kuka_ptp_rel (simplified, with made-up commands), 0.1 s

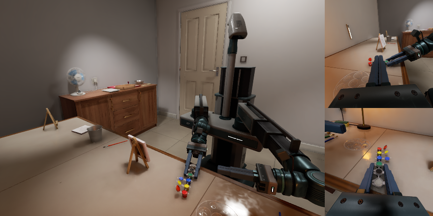R joints -33 50 50 -22 -25 -155, 675 184 761, 85 35 -39, 38 -92 0, 28. L joints 33 107 130 87 -100 90, 677 297 841, 38 -92 -5, -92 -38 0, 0. Torso joints 365. Camera 1102 464 1176, -67 -68 -29, -71 71 -2

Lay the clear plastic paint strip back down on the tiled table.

R: PTP_REL {A1 -0.01, A2 0.2, A3 0.2, A4 -0.12, A5 0.04, A6 -0.01}
R: GRIP(49.6)
L: GRIP(5.0)
